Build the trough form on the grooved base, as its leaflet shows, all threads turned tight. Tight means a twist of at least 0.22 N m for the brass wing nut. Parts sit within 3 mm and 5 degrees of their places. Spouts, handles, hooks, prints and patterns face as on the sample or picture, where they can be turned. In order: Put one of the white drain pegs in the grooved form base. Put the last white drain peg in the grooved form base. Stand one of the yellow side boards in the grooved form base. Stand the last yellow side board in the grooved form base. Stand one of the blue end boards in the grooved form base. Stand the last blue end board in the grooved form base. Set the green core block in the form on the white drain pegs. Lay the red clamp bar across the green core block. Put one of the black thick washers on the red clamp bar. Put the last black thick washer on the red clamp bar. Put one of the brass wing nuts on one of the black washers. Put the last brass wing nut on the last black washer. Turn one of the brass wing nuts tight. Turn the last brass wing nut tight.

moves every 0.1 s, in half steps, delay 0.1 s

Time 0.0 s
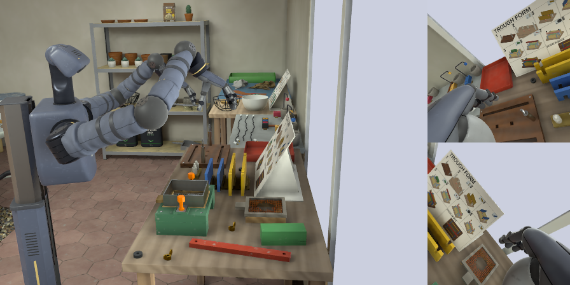C518 R495581616500600500597500523096t515488623i521606624m504606625r487607622l472604602e450568541 L455600728500600500403500477096t515512623i521394624m504394625r487393622l472396602e375597757

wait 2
Li501500500r500511501l500502501
Li502500500m501500500r500542494l502524507
Li502500500m502500500r502563467l506554496
Lr503550448l507561468
Ll505538455
Ll501511465
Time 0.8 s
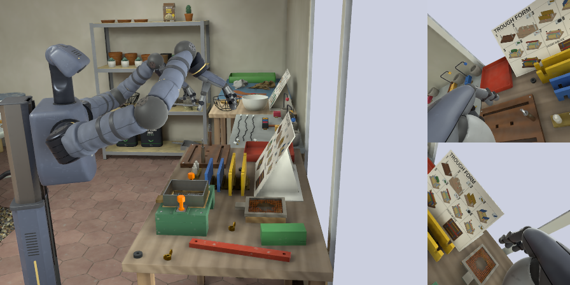C518 R495581616500600500597500523096t515488623i521606624m504606625r487607622l472604602e450568541 L455600728500600500403500477096t515512623i523394624m506394625r489457590l477451597e375597757

Ll500500486
Lt500499500i501502501m500501500r500499495l500498494
L503512492t500491501i501512501m500509500
L507530483t500489501i500514501m500512500
L513554473500502500500t500486501i500511500m500512500
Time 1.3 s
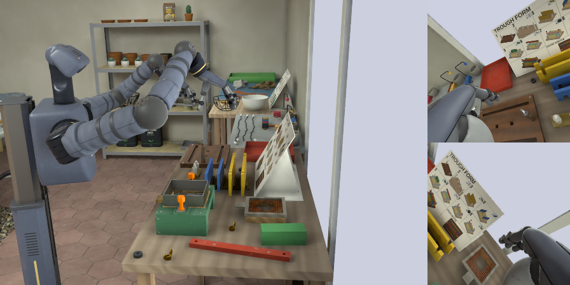C518 R495581616500600500597500523096t515488623i521606624m504606625r487607622l472604602e450568541 L455601727500600500403500477096t515509624i524399626m506397625r490460567l479461560e375597757

L520572463t500488500i500510499m500512500
L522584455500502500500t500487500i500511500m500512500
L522588452500502500500t500487500i500512500m500512500
L522588452500502500500t500488500i500507500m500512500
L522588452500502500500t500497500i500505500m500505500
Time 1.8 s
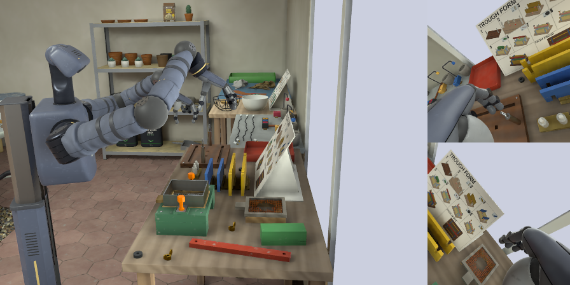C518 R495581616500600500597500523096t515488623i521606624m504606625r487607622l472604602e450568541 L460620717500600500402500478056t515489624i524419625m506417625r490459566l479461560e377604756

L522590452500502500500t500498500i500504500m500505500
L522590452500504500500t500502500i500501500m500501500e520536487
L521588454t500489498i499505499m500506498r500500498l500500499e522532485
L521584457t500497500i500501500m501501500r500501500
L518570462499502497500t500490498i500506499m500505499r500500499
